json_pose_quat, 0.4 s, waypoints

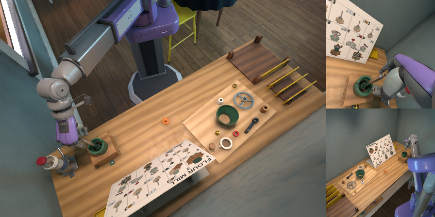R 737 -361 227, 0 0 -100, 97 -23 0, 19, tips 15 21 122, 15 74 123, 6 36 86, -8 31 78, -18 31 69. Base. Camera 980 -56 843, -42 4 -91, 25 97 -8
{"arm": {"position": [0.737, -0.361, 0.227], "rotation": [0.001, -0.785, -0.620, 0.001], "gripper": 0.019, "thumb": [0.015, 0.021, 0.122], "index": [0.015, 0.074, 0.123], "middle": [0.006, 0.036, 0.086], "ring": [-0.008, 0.031, 0.078], "little": [-0.018, 0.031, 0.069]}, "base": [0.000, 0.000, 0.000]}

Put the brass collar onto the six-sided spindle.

{"arm": {"position": [0.738, -0.358, 0.257], "rotation": [0.001, -0.783, -0.622, 0.001], "gripper": 0.018, "index": [0.015, 0.073, 0.123], "ring": [-0.008, 0.031, 0.077], "little": [-0.018, 0.032, 0.071]}}
